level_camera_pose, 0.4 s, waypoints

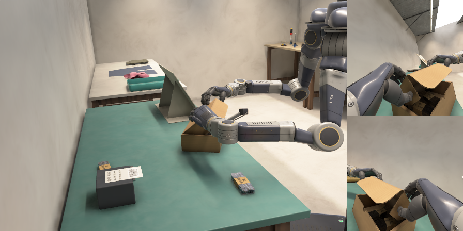R 146 401 1385, -45 60 -66, -70 -69 -16, 33, tips 16 24 124, 21 72 125, 4 71 126, -13 71 121, -27 73 109. L 95 400 1183, -3 56 83, 54 70 -46, 34, tips 16 -22 124, 21 -72 125, 4 -71 125, -12 -72 121, -27 -73 109. Base. Camera 533, -2 30 95, 100 7 0
R537600596455560434430431484033t500500500i500500500m500500500r500500500l500500500 L524600546497556583554570454034t500500500i500500500m500500500r500500500l500500500 B500500500

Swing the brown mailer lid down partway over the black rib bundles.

R540606597472568433433436463036t500497500i500499500r500501500l500502500 L527606543512566574540565436036t500501500i501501501m500499500r500499500l500499500
